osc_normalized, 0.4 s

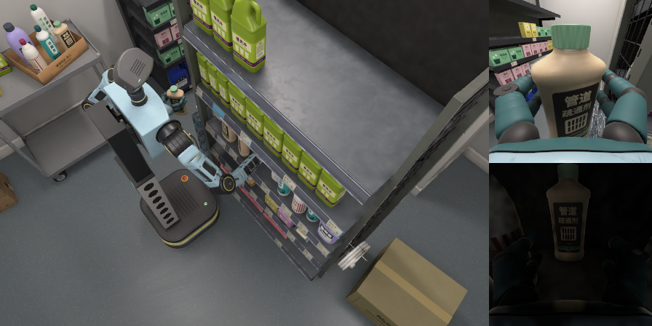R 633 -348 96, 100 1 0, 1 -100 0, 94, tips 19 -55 131, 19 55 131, -19 55 131, -19 -55 131. L 286 198 135, 94 35 0, 35 -94 -1, 79, tips 19 48 131, 19 -47 131, -19 -47 131, -19 47 131. Base. Camera -176 -1018 1655, 28 39 -88, 77 -63 -3

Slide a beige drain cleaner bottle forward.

[0.337, -0.001, -0.002, 0.000, 0.000, 0.000, -0.68, 0.000, 0.000, 0.000, 0.000, 0.000, 0.000, 0.000, 0.000, 0.000, 0.000, 0.000, 0.000, 0.000, 0.000, 0.000, 0.000, 0.000, 0.000, -0.14, 0.000, 0.000, 0.000, 0.000, 0.000, 0.000, 0.000, 0.000, 0.000, 0.000, 0.000, 0.000, 0.000, 0.000, 0.000]
